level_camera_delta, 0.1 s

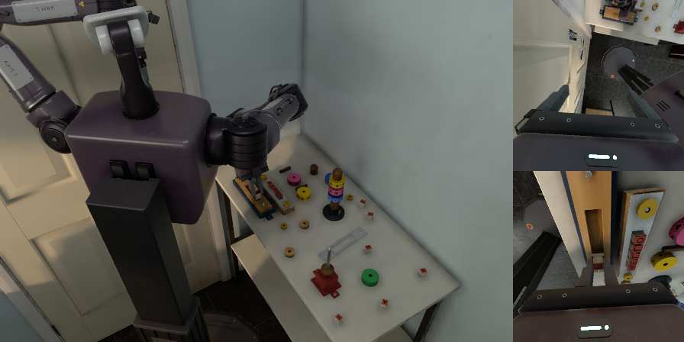R -57 1164 1115, 17 94 -30, 87 0 49, 17. L -370 642 1082, 0 100 0, 57 0 -82, 110. Base. Camera 1227, -4 69 73, 100 5 0

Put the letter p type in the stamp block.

R501506500500500500483 L500500500 B500500500
